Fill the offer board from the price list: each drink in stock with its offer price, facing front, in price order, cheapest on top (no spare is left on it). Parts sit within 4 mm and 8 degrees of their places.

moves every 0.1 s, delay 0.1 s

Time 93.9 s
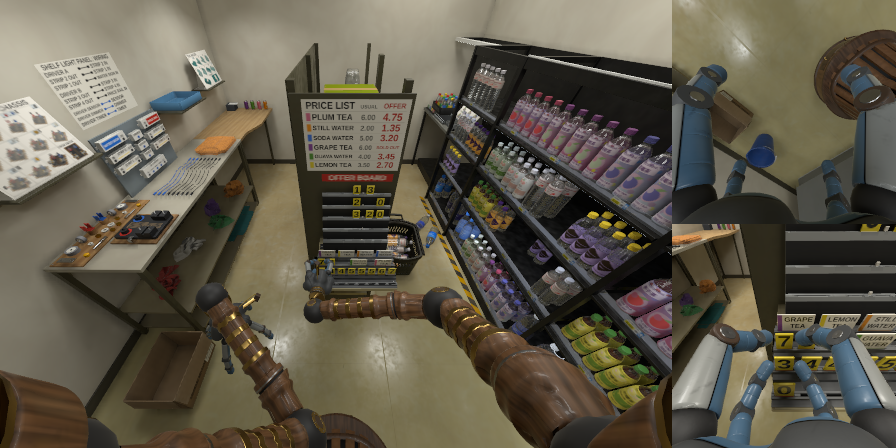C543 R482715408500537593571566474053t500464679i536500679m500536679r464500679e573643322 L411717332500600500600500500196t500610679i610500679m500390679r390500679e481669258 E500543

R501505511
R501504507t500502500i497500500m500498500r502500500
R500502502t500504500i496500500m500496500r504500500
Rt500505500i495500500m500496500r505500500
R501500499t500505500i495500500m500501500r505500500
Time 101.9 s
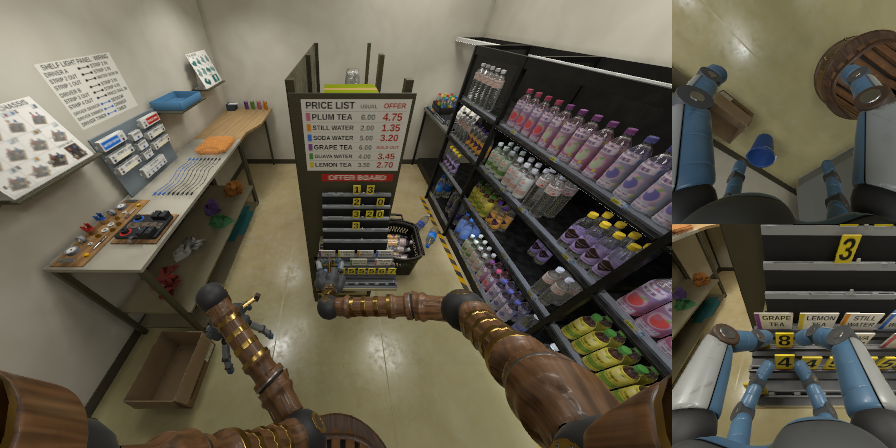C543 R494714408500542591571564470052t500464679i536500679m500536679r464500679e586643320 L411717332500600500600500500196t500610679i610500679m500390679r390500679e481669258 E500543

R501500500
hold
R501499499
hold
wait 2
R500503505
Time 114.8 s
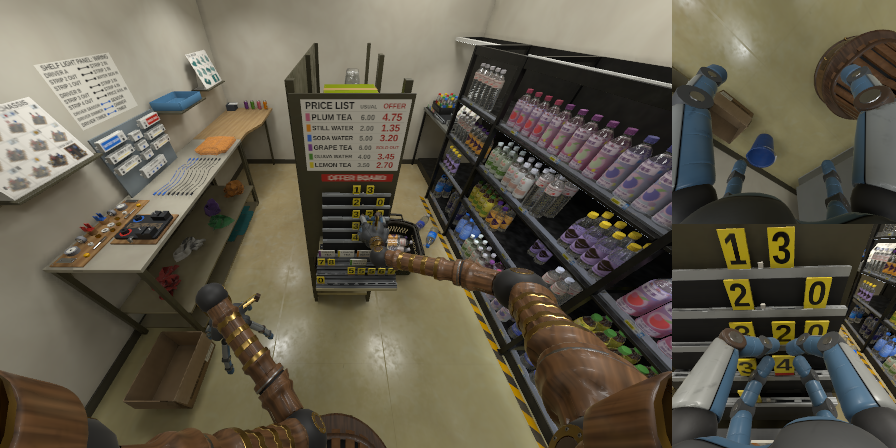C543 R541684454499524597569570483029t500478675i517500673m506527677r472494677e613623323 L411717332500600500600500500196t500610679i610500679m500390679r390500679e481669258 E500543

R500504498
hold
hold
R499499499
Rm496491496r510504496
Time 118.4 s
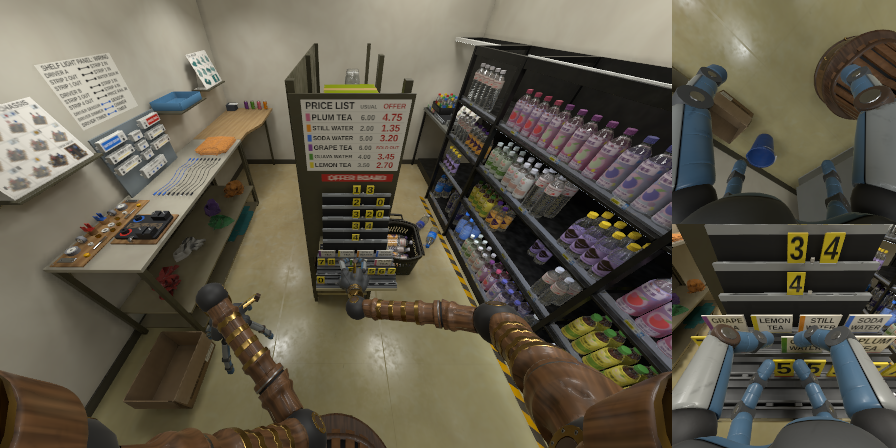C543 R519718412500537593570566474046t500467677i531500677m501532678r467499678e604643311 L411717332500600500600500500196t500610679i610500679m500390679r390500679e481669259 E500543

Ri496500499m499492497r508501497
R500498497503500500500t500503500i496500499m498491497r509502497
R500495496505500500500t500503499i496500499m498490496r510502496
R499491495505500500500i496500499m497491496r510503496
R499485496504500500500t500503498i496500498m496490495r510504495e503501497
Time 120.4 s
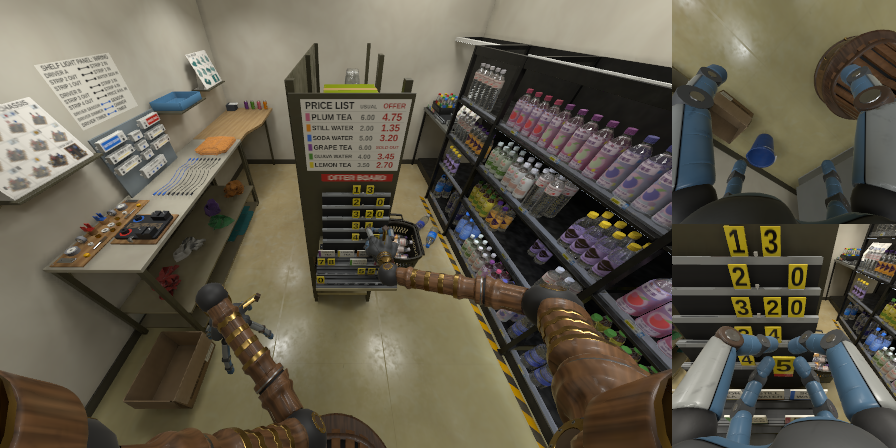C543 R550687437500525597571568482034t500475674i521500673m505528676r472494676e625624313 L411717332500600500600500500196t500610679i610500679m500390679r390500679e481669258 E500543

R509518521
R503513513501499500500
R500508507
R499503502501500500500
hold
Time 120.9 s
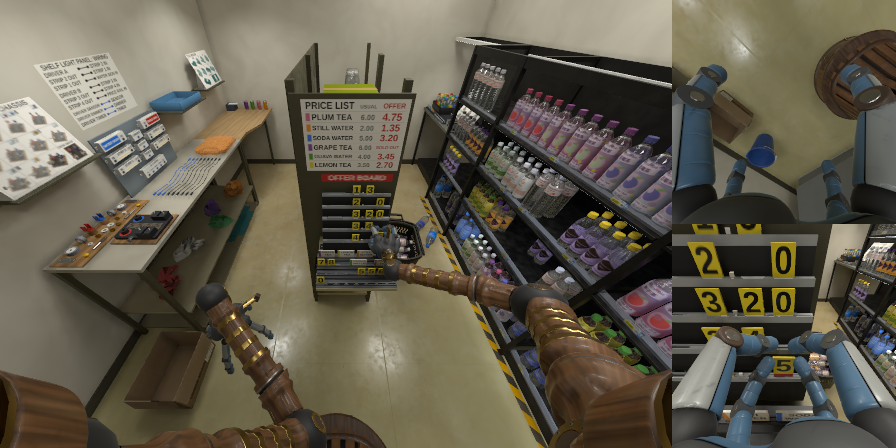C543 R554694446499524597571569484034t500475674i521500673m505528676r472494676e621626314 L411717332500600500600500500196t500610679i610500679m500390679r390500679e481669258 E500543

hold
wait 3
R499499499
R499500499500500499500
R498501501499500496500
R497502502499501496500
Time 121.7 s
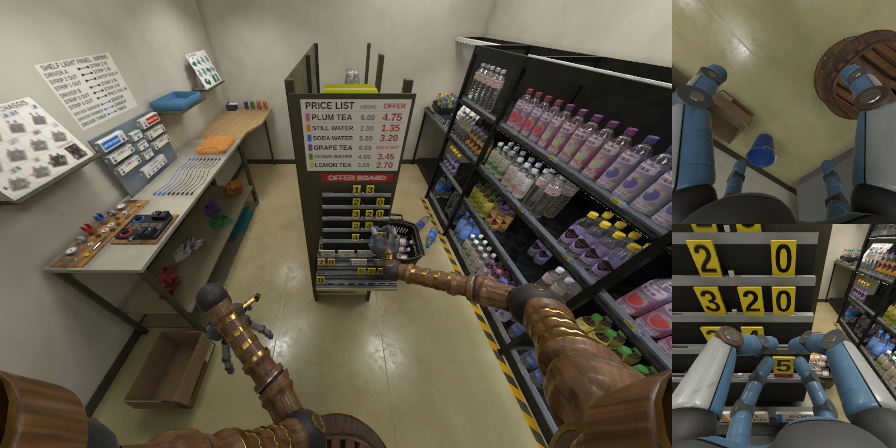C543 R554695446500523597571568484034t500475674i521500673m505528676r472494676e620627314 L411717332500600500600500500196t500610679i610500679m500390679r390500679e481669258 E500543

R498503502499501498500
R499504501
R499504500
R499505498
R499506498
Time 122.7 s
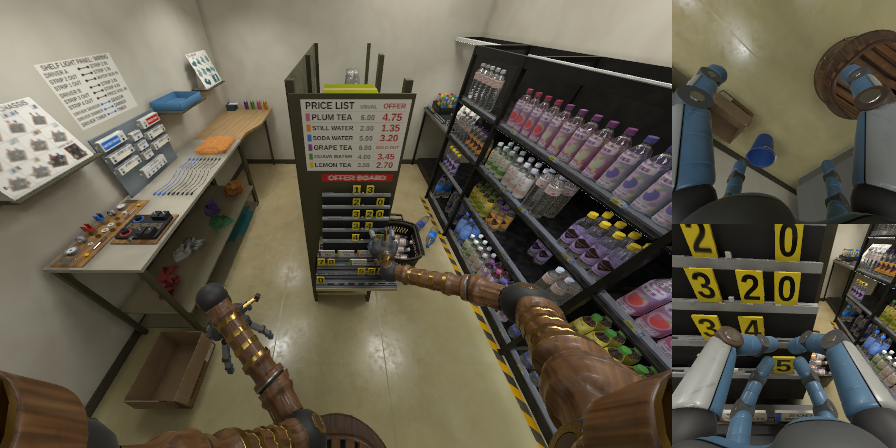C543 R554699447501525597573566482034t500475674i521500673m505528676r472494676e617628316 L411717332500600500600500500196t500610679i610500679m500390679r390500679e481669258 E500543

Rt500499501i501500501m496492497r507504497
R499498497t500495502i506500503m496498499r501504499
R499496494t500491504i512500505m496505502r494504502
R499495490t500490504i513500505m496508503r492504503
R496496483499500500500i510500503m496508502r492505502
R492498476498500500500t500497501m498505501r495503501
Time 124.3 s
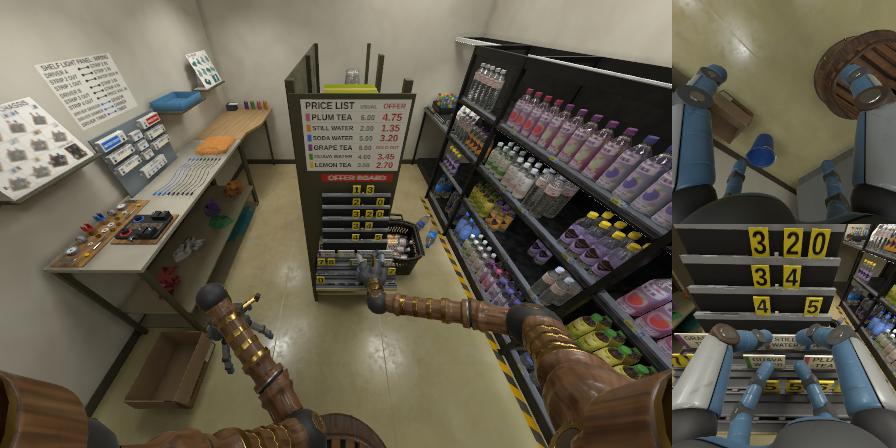C543 R536708413500533594572566476052t500464679i536500679m500536679r464500679e619637306 L411717332500600500600500500196t500610679i610500679m500390679r390500679e481669259 E500543

R488513488497500500500
R494509496498500501500
R497505499
hold
hold
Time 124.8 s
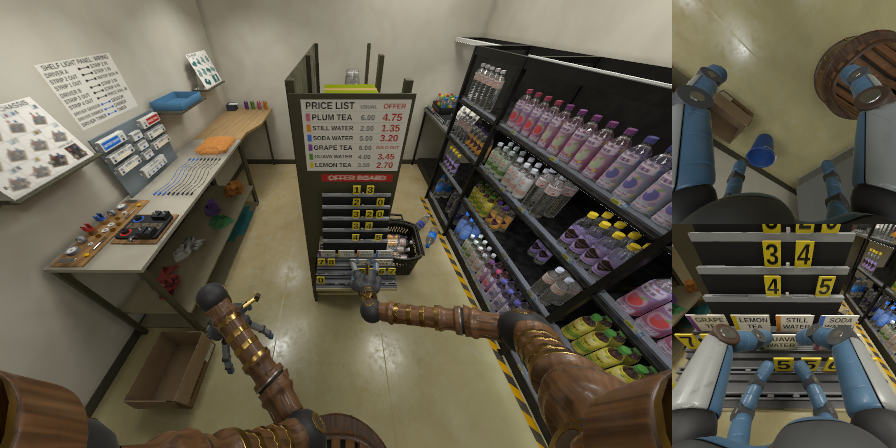C543 R531715408500537593571566474052t500464679i536500679m500536679r464500679e615641305 L411717332500600500600500500196t500610679i610500679m500390679r390500679e481669258 E500543

hold
R500502505
R500505510
R499505510
R499503506t500503500i498500500m500497500r502500500e494504501
R499502502t500504500i496500500m500496500r505500500
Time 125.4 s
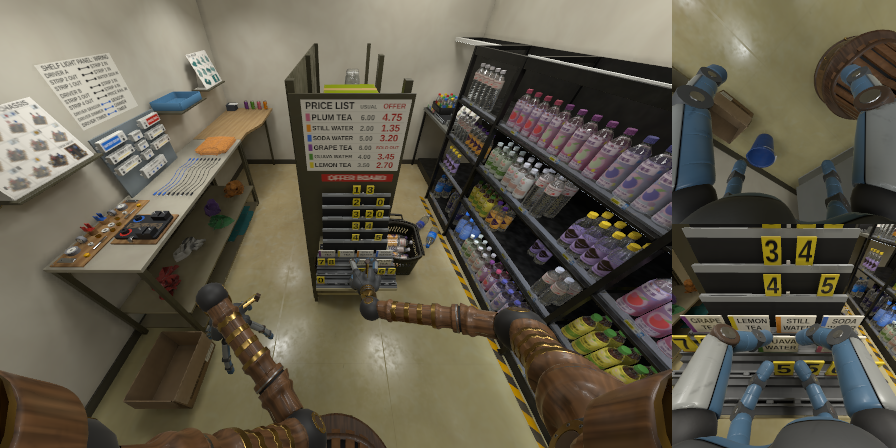C543 R531717411500537593571566474052t500464679i536500679m500536679r464500679e613641306 L411717332500600500600500500196t500610679i610500679m500390679r390500679e481669258 E500543

Rt500506500i496500500m500495500
R500500499t500506500i495500500m500501500r505500500
Ri495500500r499500500
R500500499i495500500r499500500
Rt500502498i497500498m500494498r505500498
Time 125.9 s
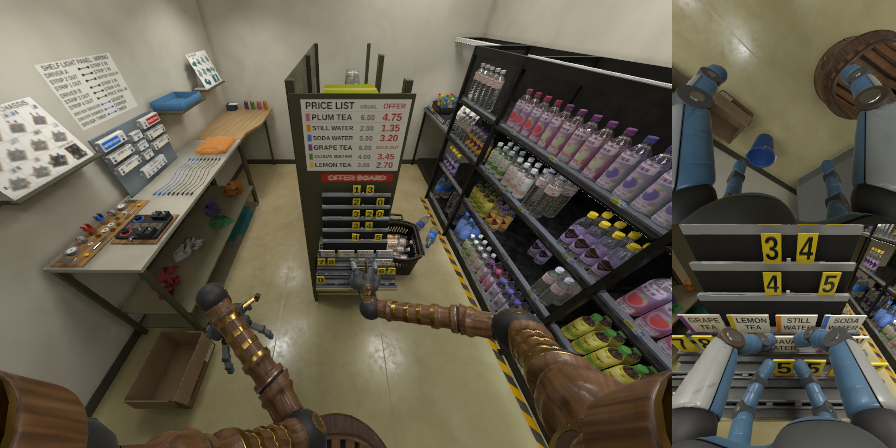C543 R531718412500537593571566474043t500472679i530500679m500534679r467500679e613642306 L411717332500600500600500500196t500610679i610500679m500390679r390500679e481669259 E500543

R500498497502501500500t500504498i495500497m500490497r509500497
R499495496505501500500
R499491496505500500500t500503499i497500498m498491497r508502497
R499486496504500499500t500502499i497500499m497492497r508503497
R500479498503500499500t500503498i496500498m497491496r509503496
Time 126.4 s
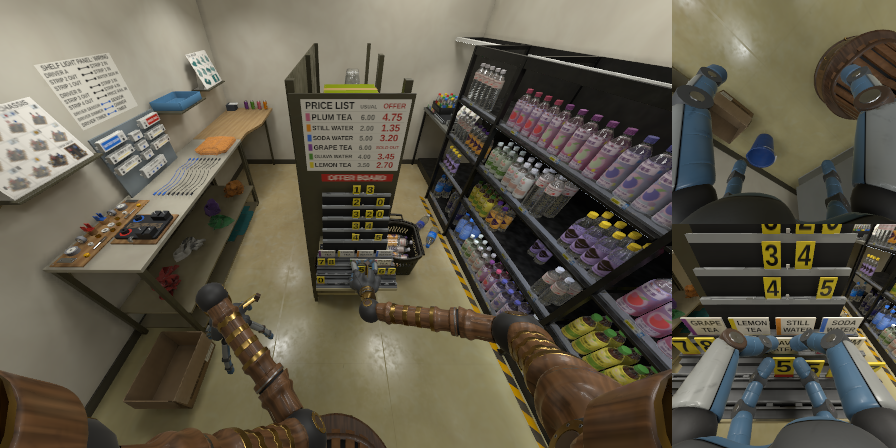C543 R531716411500533594571567477034t500476677i524500676m503530678r470497678e613643305 L411717332500600500600500500196t500610679i610500679m500390679r390500679e481669258 E500543

R501472500502500500500i496500498m496490495r510504495
R505463505t500503498i496500498m496489495r511504495
R508456510502500500500i496500498m495489495r512505495
R512455517t500502499m495489495
R516457523
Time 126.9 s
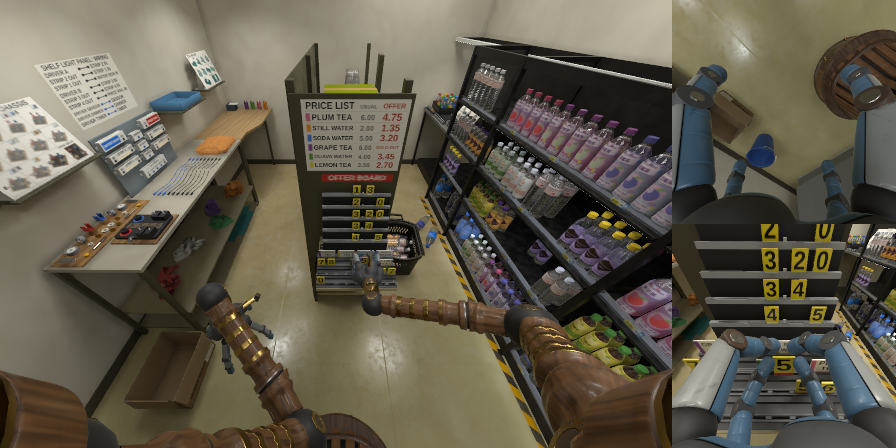C543 R533699413500529596571567479028t500480675i519500673m505528677r472494677e619636307 L411717332500600500600500500196t500610679i610500679m500390679r390500679e481669259 E500543

R519462529502500500500r510506495
R521467533e511479508
R523474537
R524480540502500500500
R522488541
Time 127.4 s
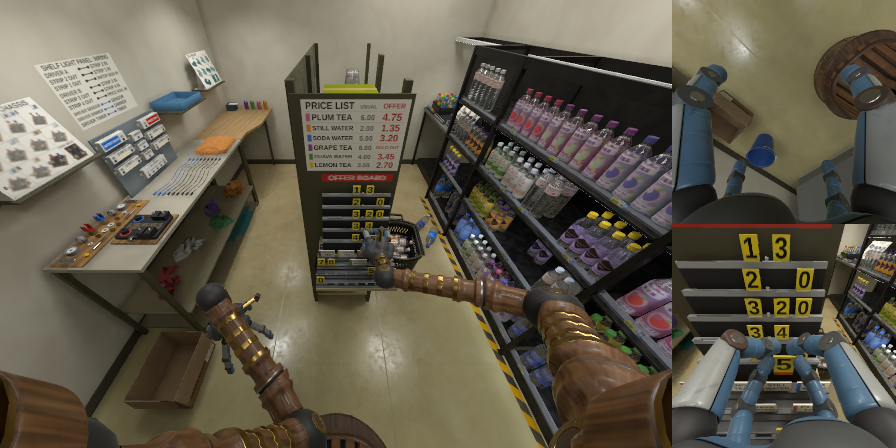C543 R545679432501527596571568480027t500481674i518500673m506528677r474494677e627622313 L411717332500600500600500500196t500610679i610500679m500390679r390500679e481669258 E500543

R520495540501499500500
R515502534501499500500
R510507527502500500500
R504508516
R501506508501500500500
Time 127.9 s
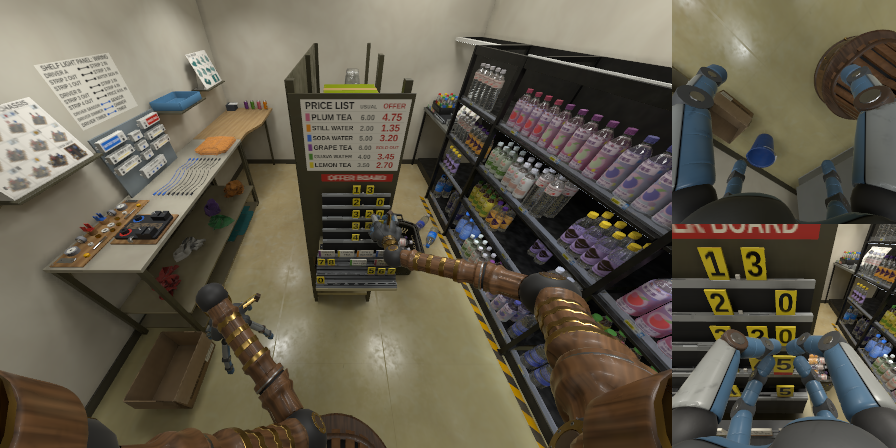C543 R554679450500525597571568483027t500481674i518500673m506528677r474494677e623619317 L411717332500600500600500500196t500610679i610500679m500390679r390500679e481669258 E500543

R499503502
hold
hold
hold
R498502500499500498500
R497504501497501496500
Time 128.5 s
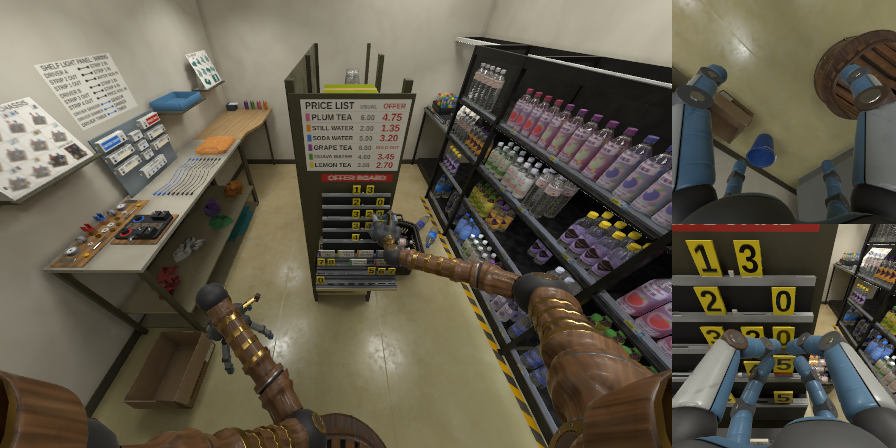C543 R554681453500524597571568483027t500481674i518500673m506528677r474494677e622620318 L411717332500600500600500500196t500610679i610500679m500390679r390500679e481669258 E500543

R498504502
R498503502
R499504500
R499504499
R499506498
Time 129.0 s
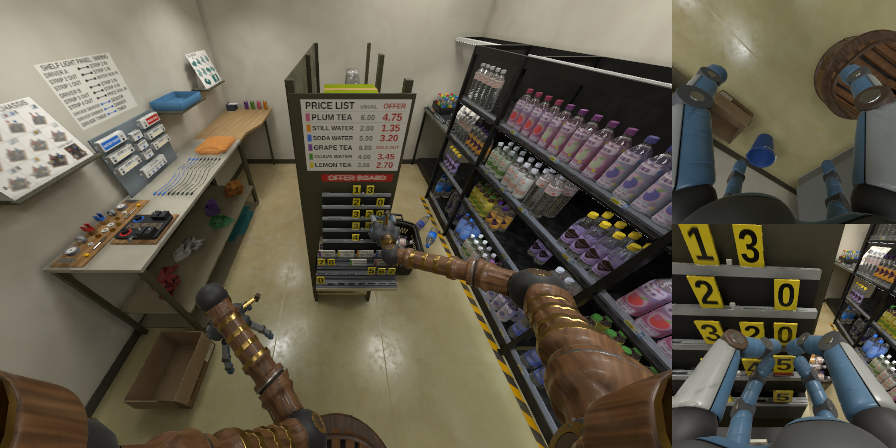C543 R554684454502526596573565481027t500481674i518500673m506528677r474494677e620620320 L411717332500600500600500500196t500610679i610500679m500390679r390500679e481669258 E500543

R499506498
R499504499
hold
hold
hold
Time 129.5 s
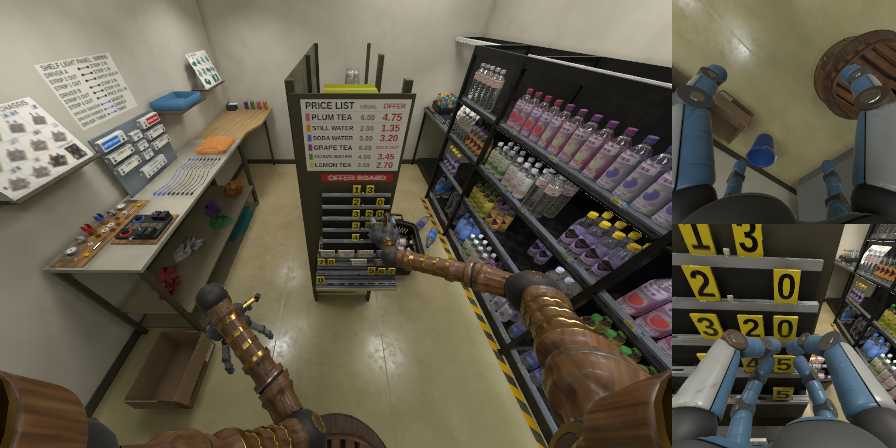C543 R554686454502526596573566481027t500481674i518500673m506527677r474493676e618621320 L411717332500600500600500500196t500610679i610500679m500390679r390500679e481669258 E500543

R500498498t500498501i502500501m496491496r507504497
R500497497t500492503i509500503m496498499r500504499
R499496494t500485504i516500505m496506501r492504501
R499495490t500489503i513500505m496505502r494504502
R497498482499500500500t500491502i511500504m495509502r491505503
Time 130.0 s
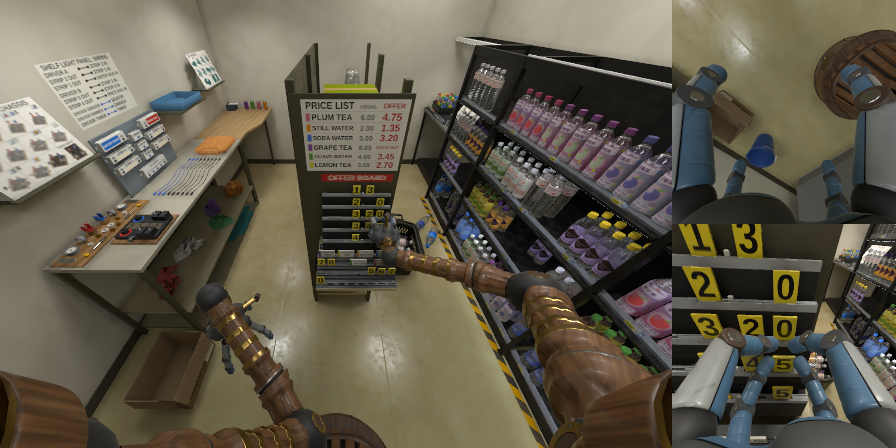C543 R554686453502526596573566481036t500473677i525500675m505528677r472495677e619621319 L411717332500600500600500500196t500610679i610500679m500390679r390500679e481669258 E500543

R496502475m497506502r495504502
R493509467498500501500m498504501r497503501
R491515461498499501500m499501500r499501500
R490520459498500500500
R490522460498500500500
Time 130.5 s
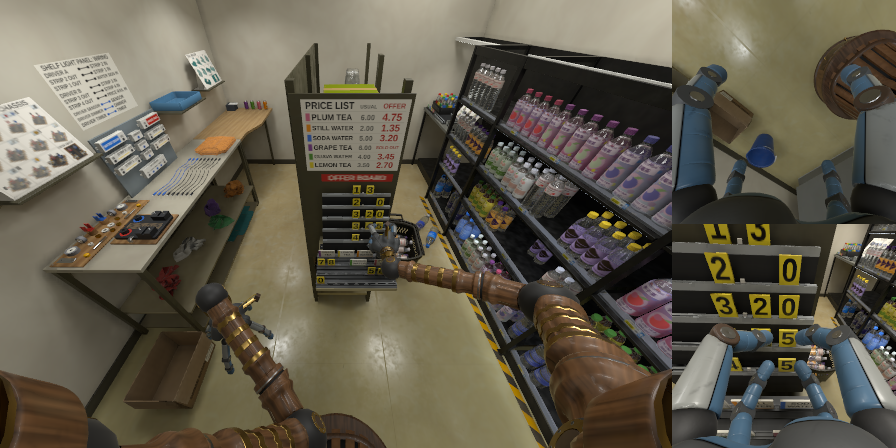C543 R551689438501529596572566479052t500464679i535500679m500536679r464500679e625624313 L411717332500600500600500500196t500610679i610500679m500390679r390500679e481669258 E500543

R489524461498500501500
R489525462498500501500
R488527462498500500500e497520483
R490526465498500500500e496520484
R491525470498500501500
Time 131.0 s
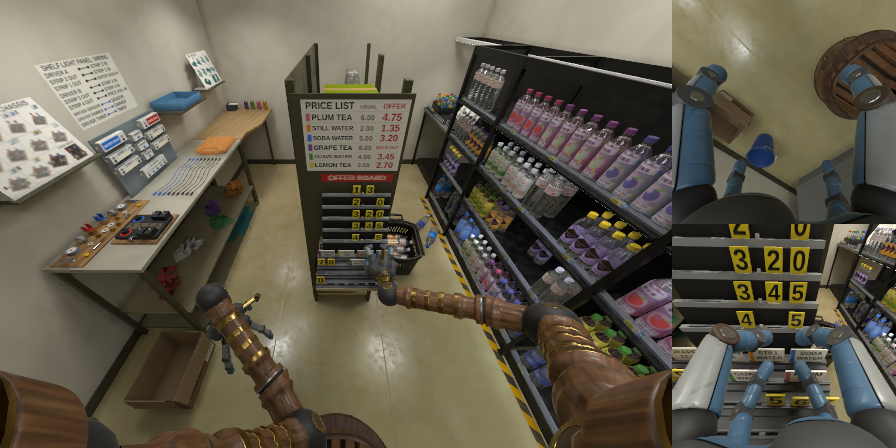C543 R546703418501533594572566477052t500464679i536500679m500536679r464500679e626633303 L411717332500600500600500500196t500610679i610500679m500390679r390500679e481669258 E500543

R493522478498500501500
R495517488498500500500
R496512495497500500500
hold
R499500499
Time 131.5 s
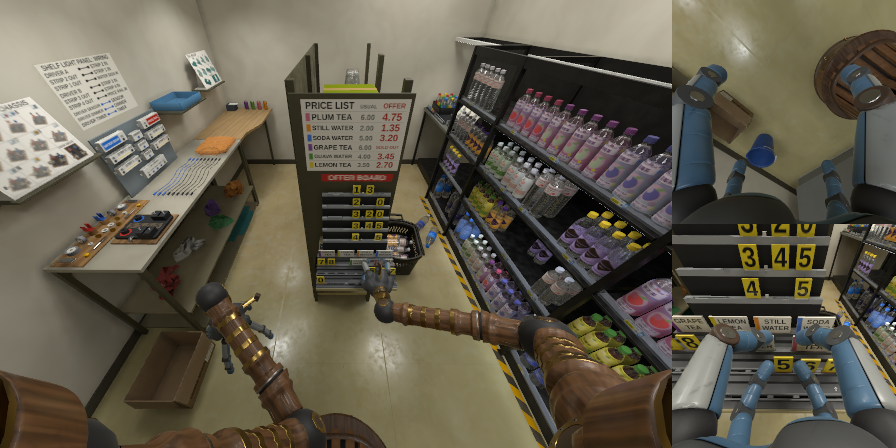C543 R543714408500537593571565474052t500464679i536500679m500536679r464500679e624638299 L411717332500600500600500500196t500610679i610500679m500390679r390500679e481670259 E500543

R500499499
hold
hold
hold
R499502505
R499505511
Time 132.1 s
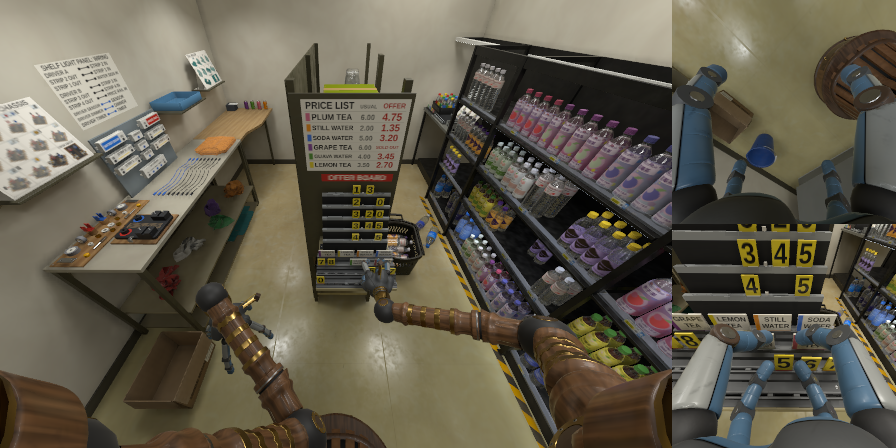C543 R543715408500537593571565474052t500464679i536500679m500536679r464500679e624638299 L411717332500600500600500500196t500610679i610500679m500390679r390500679e481669259 E500543

R499505511
R498503507t500503500i497500500m500497500r503500500
R499502502t500502499i497500499m500497499r503500499
Rt500505498i492500497m501493497r508500497
R500500499
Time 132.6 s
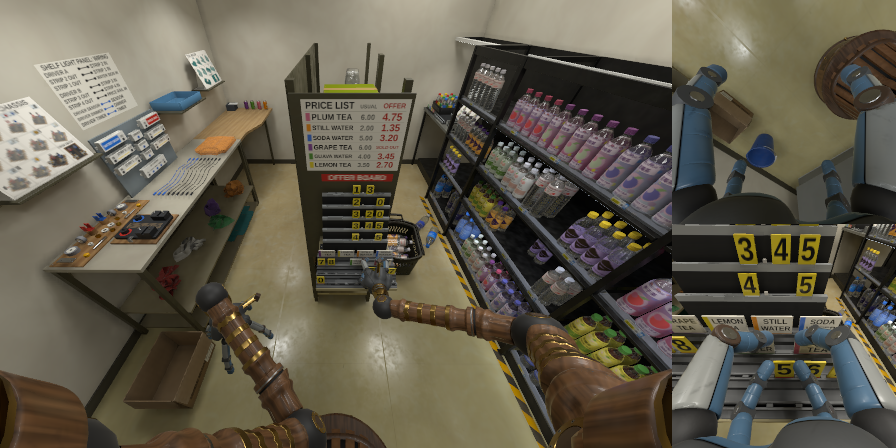C543 R543717412500538593571565474048t500466679i534500679m500534679r465500679e621639301 L411717332500600500600500500196t500610679i610500679m500390679r390500679e481669258 E500543

R500500499t500503499i494500498m500494498r507500498
R499500499t500503499i496500498m499493498r507501497
R499500498501501500500t500503499i496500498m499493497r508501497
R500498497503501500500t500503499i496500498m498492497r509502496
R499495496505500500500t500503499i496500499m498491497r510502496
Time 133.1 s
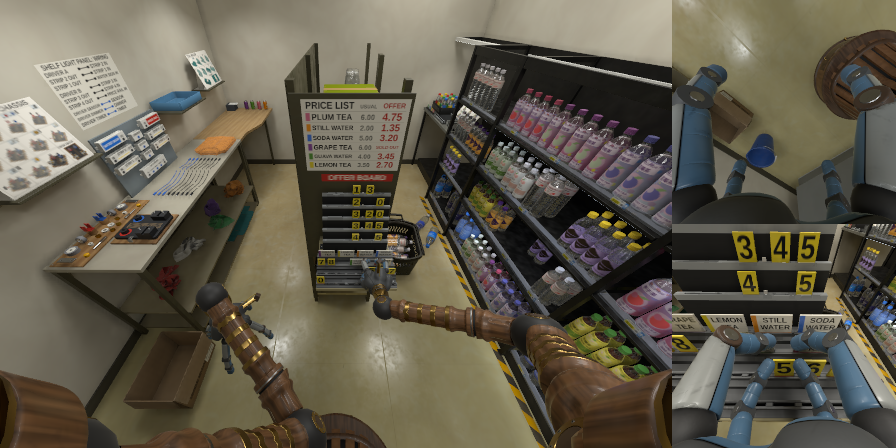C543 R543718412501537593571566474040t500472676i525500675m503531677r469497677e621640301 L411717332500600500600500500196t500610679i610500679m500390679r390500679e481669259 E500543

R499491495505499500500i496500499m497491496r509503496
R499486496504500500500t500503499i496500499m496490496r510503496
R500478499t500502499i497500499
R499471502501500500500
R501462507501500500500m495491496e511486504
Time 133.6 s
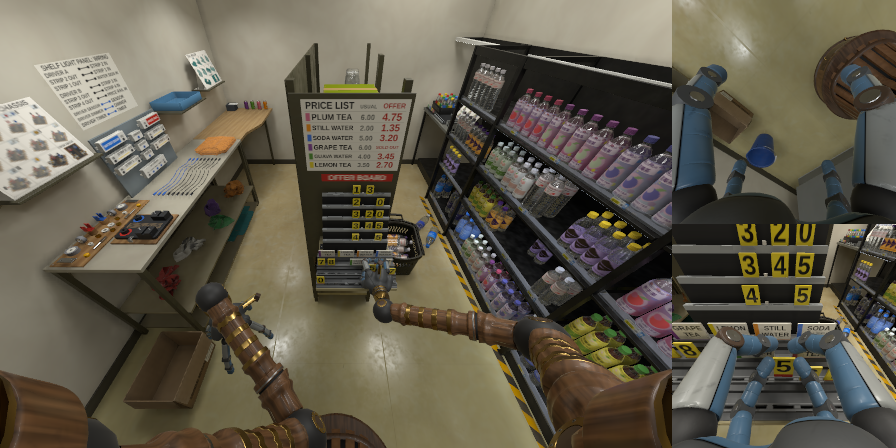C543 R543711411500531595571567478034t500475675i520500673m505529677r472495677e623639300 L411717332500600500600500500196t500610679i610500679m500390679r390500679e481670259 E500543

R502455511502500500500
R503453516
R503454520r508506496
R504454524501500500500
R504456527502500500500
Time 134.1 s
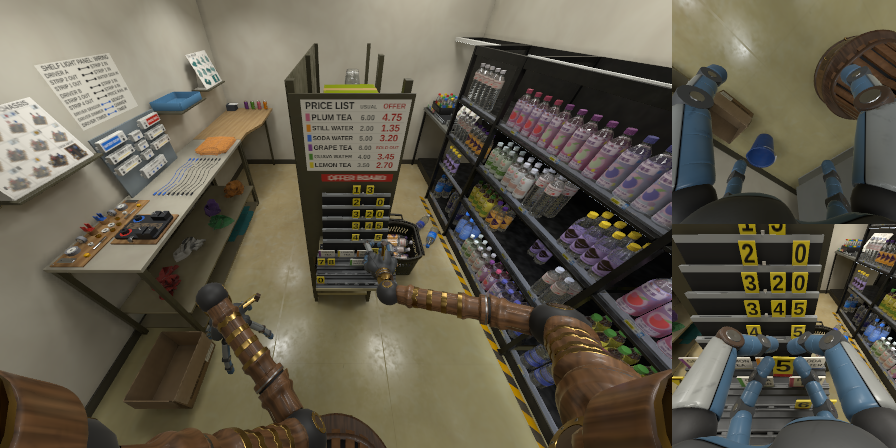C543 R545689419500529596571568479033t500476675i520500673m505528677r472494676e629629304 L411717332500600500600500500196t500610679i610500679m500390679r390500679e481670259 E500543

R504457529
R504458529
R506460531501500500500
R506461533e499478516
R506462534502500500500e497478516
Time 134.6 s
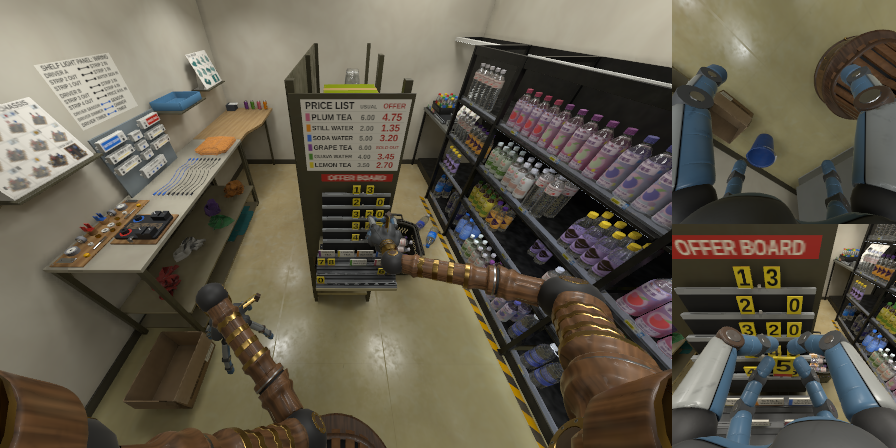C543 R548666435500528596571568480033t500476675i520500673m505529677r472494676e631615314 L411717332500600500600500500196t500610679i610500679m500390679r390500679e481669258 E500543

R506464535e495476518
R505466536e493476519
R506467538501499500500
R506470539
R506474539501500500500
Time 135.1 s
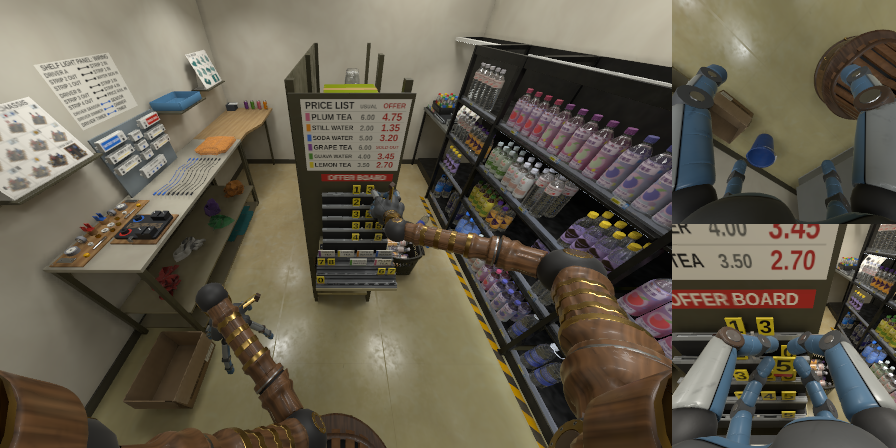C543 R551647455500526597571568482033t500476675i520500673m505529677r472494676e629602323 L411717332500600500600500500196t500610679i610500679m500390679r390500679e481669258 E500543

R504482534
R503490527501500499500
R502496518502500499500
R500500510
R500502503
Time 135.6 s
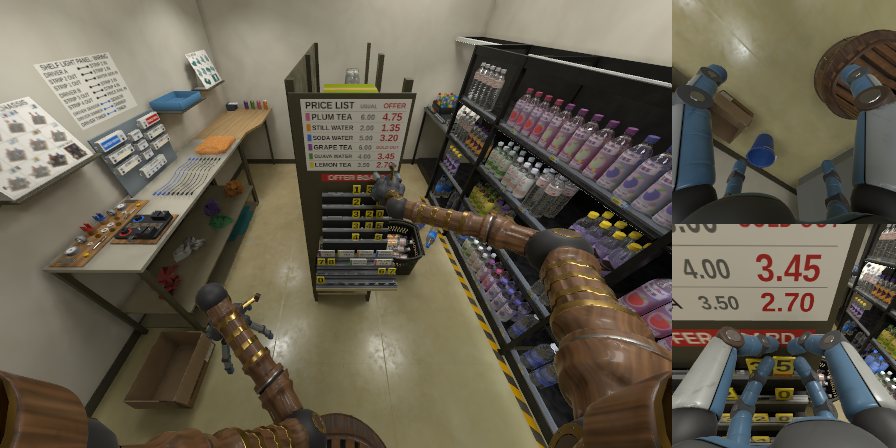C543 R554639473500524597571568483033t500476675i520500673m505529677r472494676e622595330 L411717332500600500600500500196t500610679i610500679m500390679r390500679e481669258 E500543

hold
hold
hold
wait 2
R498501500499501498500
R497502501499501496500
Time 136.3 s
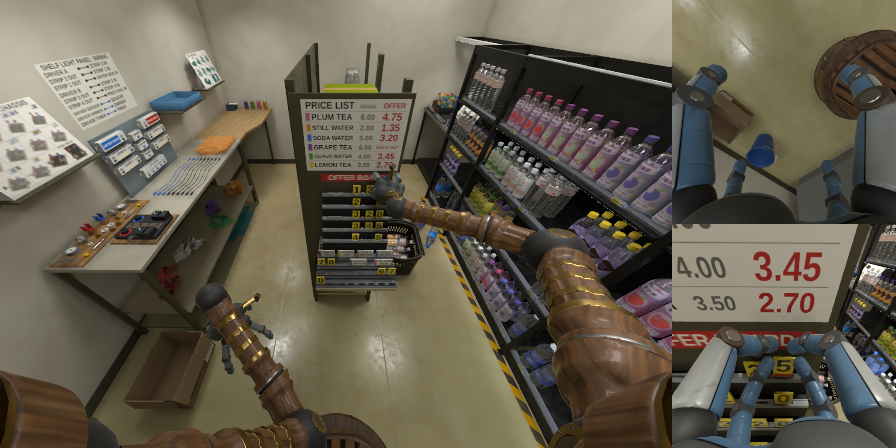C543 R554640474500523597571568483033t500476675i520500673m505529677r472494676e621596330 L411717332500600500600500500196t500610679i610500679m500390679r390500679e481669258 E500543

R497503501499501496500
R499503501
R500503500
R499504499
R499506498
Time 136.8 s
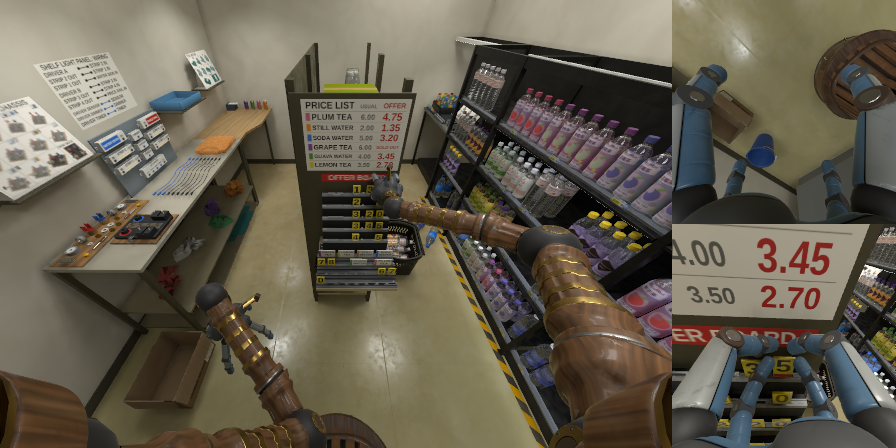C543 R554643475503525597574565481033t500476675i520500673m505529677r472494676e619595332 L411717332500600500600500500196t500610679i610500679m500390679r390500679e481669258 E500543

R499506498
R499504498
hold
hold
hold
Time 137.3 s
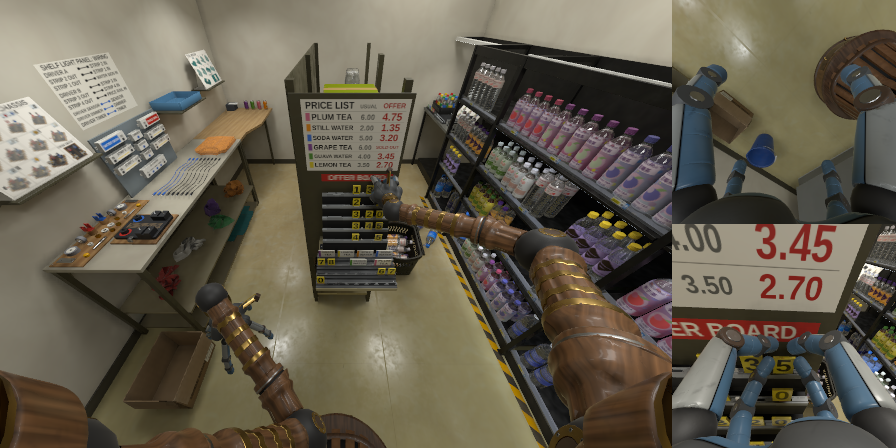C543 R554645475503525597574565481033t500476675i520500673m505528676r473494676e619597332 L411717332500600500600500500196t500610679i610500679m500390679r390500679e481669258 E500543

hold
Rt500499500i501500500m496493496r506504497
R499498498t500495502i507500502m496498499r501504499
R499496494t500490504i514500505m496505502r494504502
R499495490t500490504i515500505m496507503r492504503
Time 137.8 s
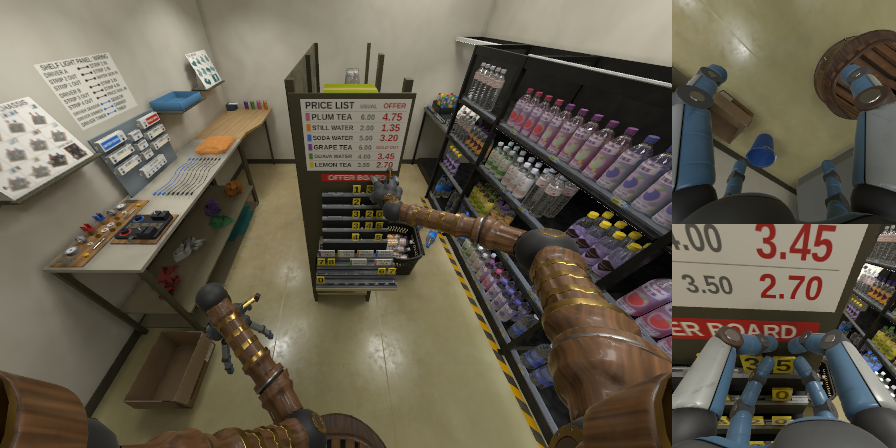C543 R554645475503525597574565481036t500473676i523500674m505529676r472494676e619597332 L411717332500600500600500500196t500610679i610500679m500390679r390500679e481669258 E500543

R500500483m495508502r492505503
R502507476499500501500m497505501
R503517470498499501500m499502500r498502500
R505525466
R506529464499500500500
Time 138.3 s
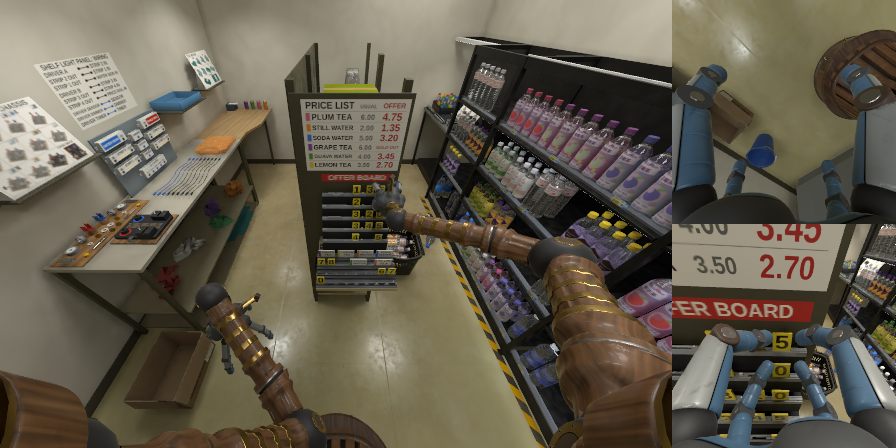C543 R555650463502527596573565481052t500464679i536500678m500536679r464500679e625599327 L411717332500600500600500500196t500610679i610500679m500390679r390500679e481669258 E500543

R506531464498500500500
R506531466
R506532466499500501500
R506533467498500501500
R506533467e507523478
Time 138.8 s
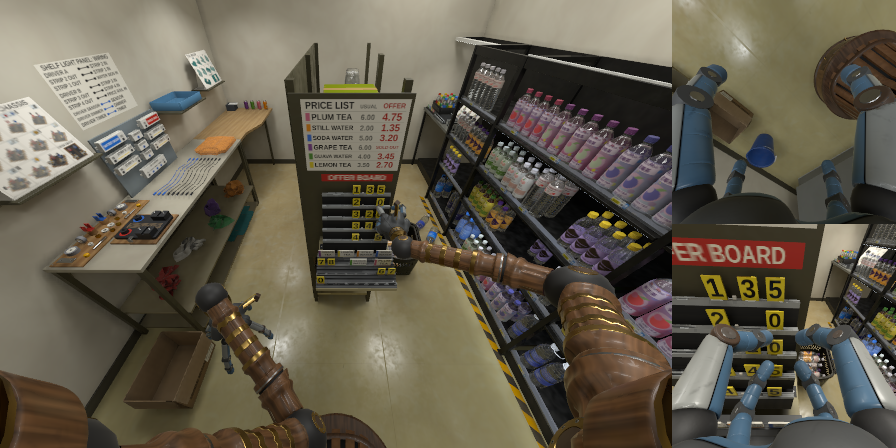C543 R559668444501529596573566479052t500464679i536500678m500536679r464500678e633610315 L411717332500600500600500500196t500610679i610500679m500390679r390500679e481669258 E500543

R506533467499500500500e505524477
R505534467498500501500e505522477
R506534468
R506535469498500500500
R506535469
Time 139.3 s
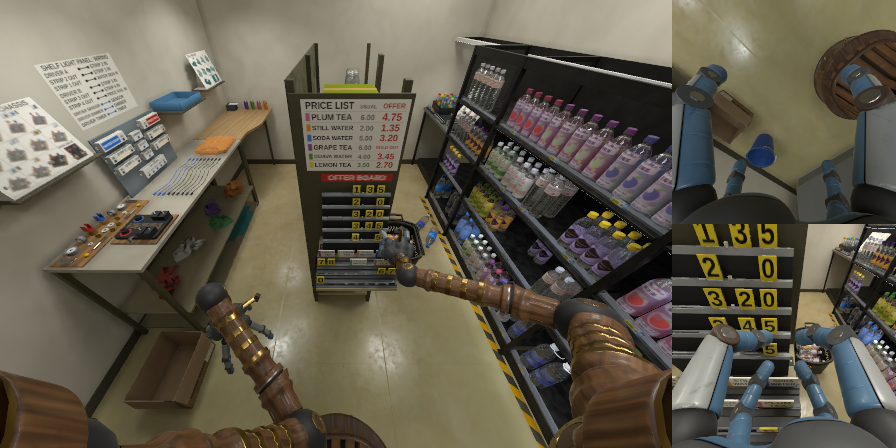C543 R563689425501533595572565477052t500464679i536500678m500536679r464500678e637624299 L411717332500600500600500500196t500610679i610500679m500390679r390500679e481669259 E500543

R506535469499500500500
R506536470498500501500
R506535472
R505532477498500501500
R504527483
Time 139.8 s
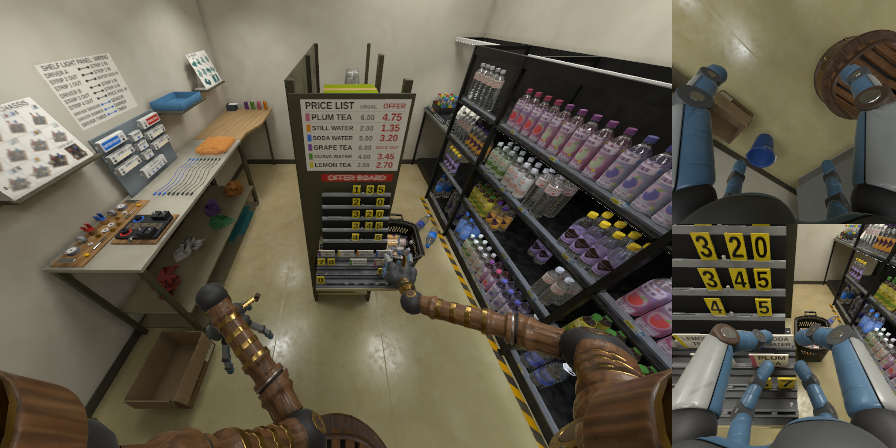C543 R566707411500535594571566475052t500464679i536500678m500536679r464500678e638631290 L411717332500600500600500500196t500610679i610500679m500390679r390500679e481670259 E500543

R502519490498500500500
R501511495498500500500e497505497
R500505498
hold
hold
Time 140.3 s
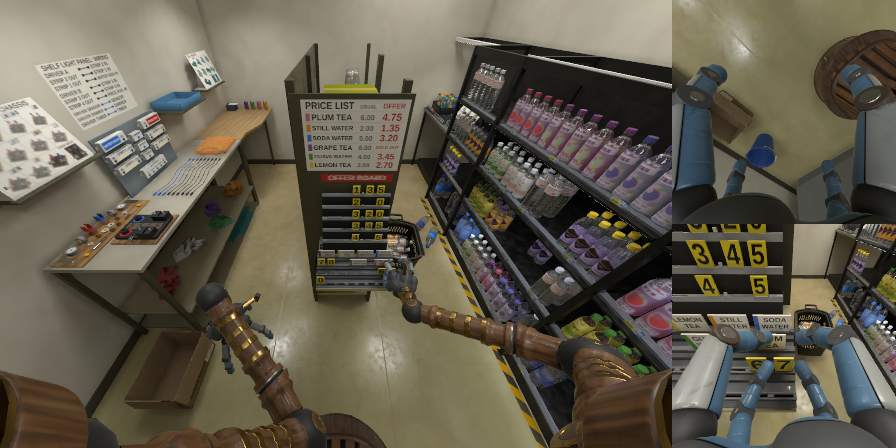C543 R568715408500537593571565474052t500464679i536500678m500536679r464500678e637635286 L411717332500600500600500500196t500610679i610500679m500390679r390500679e481670259 E500543

R499499499
R499500500
R499502505
R499505509
R499505510
R499504507t500503500i498500500m500498500r502500500
R500502503t500504500i496500500m500496500r504500500
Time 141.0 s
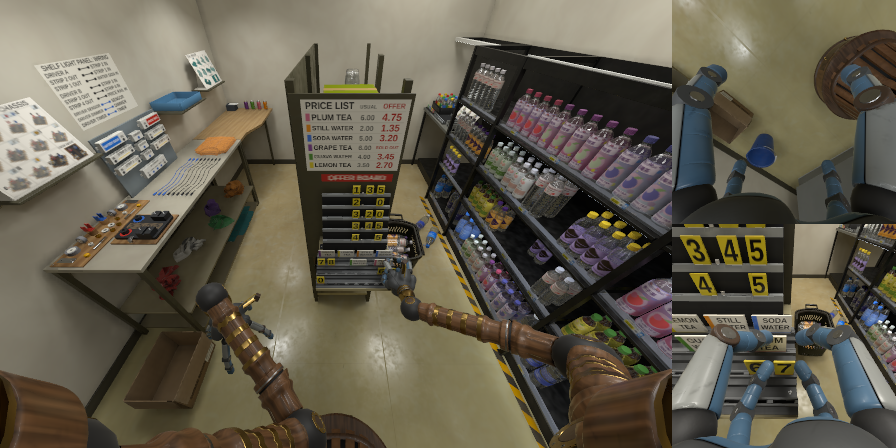C543 R567717412500537593571566474052t500464679i536500678m500536679r464500678e635636288 L411717332500600500600500500196t500610679i610500679m500390679r390500679e481670259 E500543

Rt500505500m500496500
R499499499t500505500i496500500m499500500r498500501
R499500499t500504500i496500500m500501500
R499501499t500503500i496500500r498500500
Rt500502499i498500499m500496499r504500499
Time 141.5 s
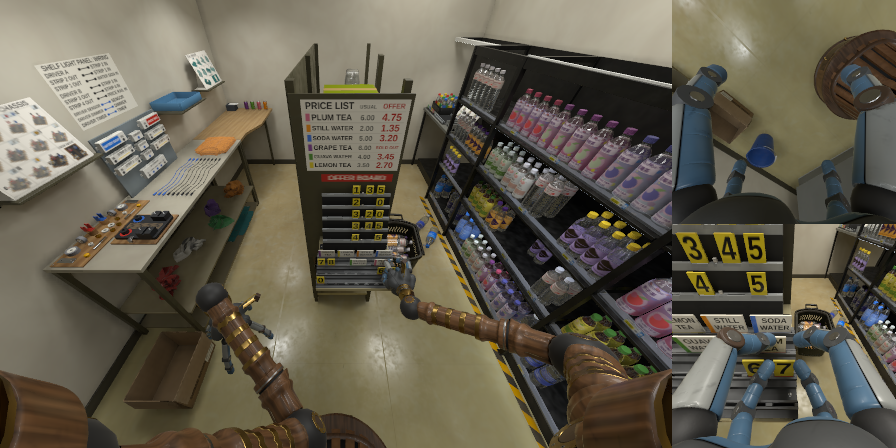C542 R568718412500537593571565474044t500471679i531500679m500534679r466500679e634636289 L411717332500600500600500500196t500610679i610500679m500390679r390500679e481669259 E500543

R499498497502500500500t500504498i495500497m500491497r509500497
R499495495504500500500
R499490495505500500500t500504498i495500498m499492497r508500497
R499485497504500500500i496500499m498492497r508502497
R499478499503500500500t500503499i496500499m497491497r509502497
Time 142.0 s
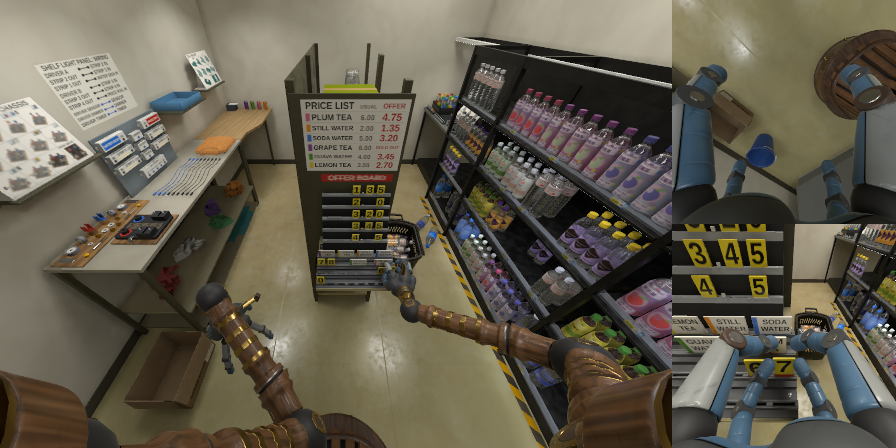C543 R568716411500533594571567477035t500476677i525500676m503530678r469498678e634638286 L411717332500600500600500500196t500610679i610500679m500390679r390500679e481670259 E500543

R497471502502500500500t500503499i496500498m497491496r509503496
R494463507502500500500t500503499i496500498m496490496r510504496
R491456512t500503498i496500498m496490495r511504495e506485512
R488454518501500500500m495489495
R486455522501500500500t500501499m495490495
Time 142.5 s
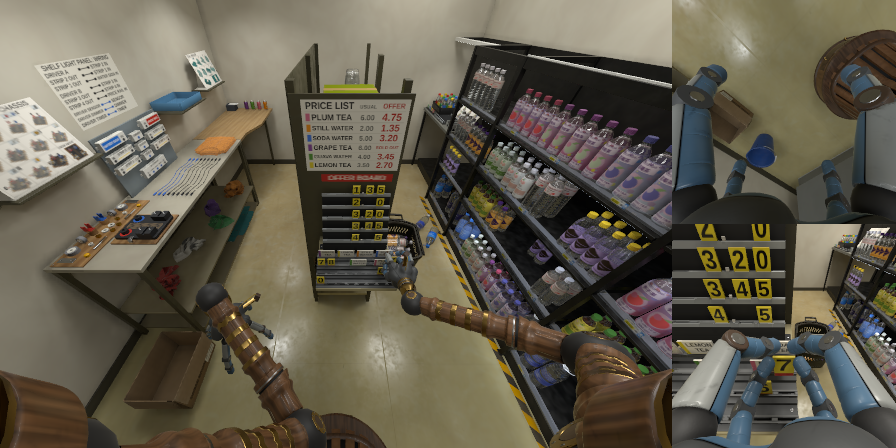C543 R566699414500530595571568479028t500480675i519500674m505528677r471495677e638631288 L411717332500600500600500500196t500610679i610500679m500390679r390500679e481670259 E500543

R485457526502500500500m495491496r509505496
R483459528r509506496
R483461530
R482462531502500499500
R481464533
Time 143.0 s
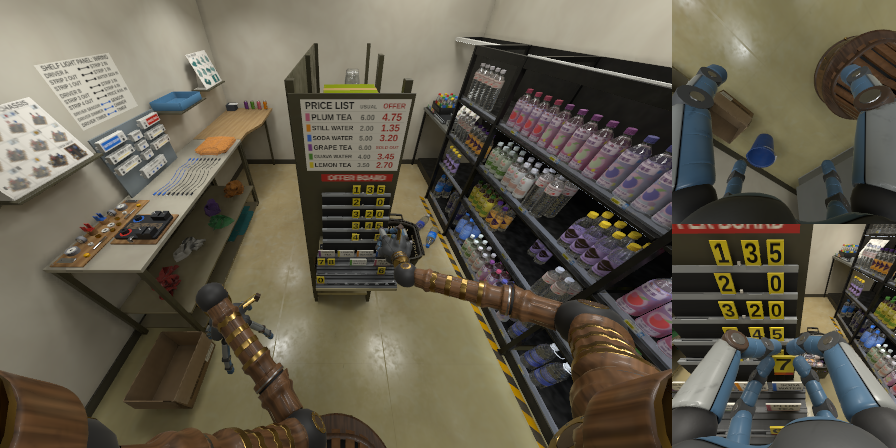C543 R558677429500528596571568480026t500482674i518500673m506527677r472494677e636621303 L411717332500600500600500500196t500610679i610500679m500390679r390500679e481669259 E500543

R481466534e482486530
R480468536501500500500e479487529
R481471537502500500500e477486530
R481474538
R482479538501500500500
